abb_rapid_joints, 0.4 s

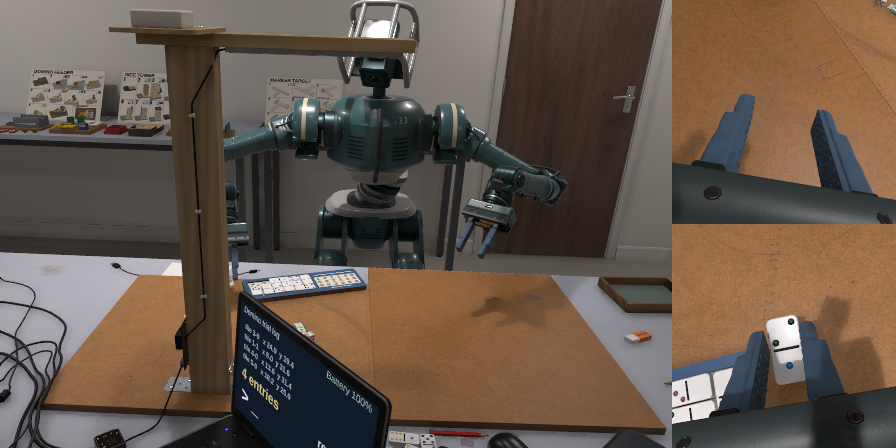R joints 45 69 -52 102 -115 50 16, 549 -353 75, 62 17 -77, 27 -96 0, 24. L joints 41 59 -37 116 -112 58 5, 523 207 155, 60 -47 -65, -62 -79 0, 44. Torso joints 304. Base. Camera 1676 -83 646, -93 -2 -36, -3 100 3
T_ROB_R: MoveAbsJ [45.4,69.4,-51.9,102.4,-115.4,49.8,16.0], vmax, fine, tool0;
T_ROB_R: g_MoveTo 24.2;
T_ROB_L: MoveAbsJ [41.3,58.9,-37.0,115.8,-112.0,57.7,5.4], vmax, fine, tool0;
T_ROB_L: g_MoveTo 44.2;
Set_torso [304.5];
Set_base [0.0,0.0,0.0];

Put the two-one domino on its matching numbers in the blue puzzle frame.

T_ROB_R: MoveAbsJ [45.0,71.5,-51.2,99.5,-95.5,48.3,-13.0], vmax, fine, tool0;
T_ROB_R: g_MoveTo 20.6;
